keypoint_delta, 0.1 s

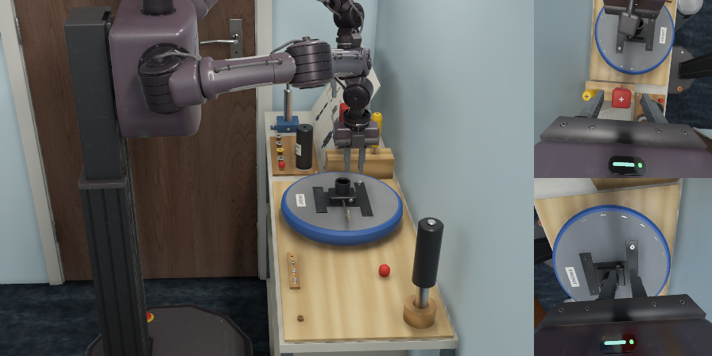R 222 894 1627, 1 100 1, 100 -1 3, 24. L 221 771 1822, 1 94 -34, -100 0 -3, 67. Base. Camera 1035, 0 50 87, 100 0 0

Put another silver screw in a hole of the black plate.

R471496456500500499500500499 L500500499500500501500500501 B500500500
